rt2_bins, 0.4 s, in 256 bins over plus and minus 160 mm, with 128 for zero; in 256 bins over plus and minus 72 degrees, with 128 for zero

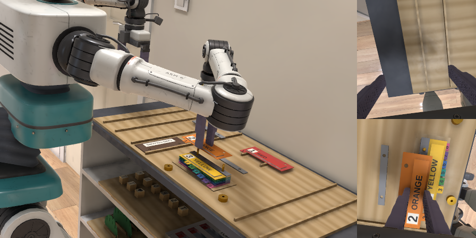R 410 -236 885, 1 1 -100, -100 -1 -1, 27. L 410 179 953, 0 0 -100, 0 -100 0, 128. Base. Camera -401 -1131 1399, 58 73 -35, 80 -58 11

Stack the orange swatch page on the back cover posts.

0 108 103 123 128 128 128 216 128 128 128 128 128 128 0 128 128 128
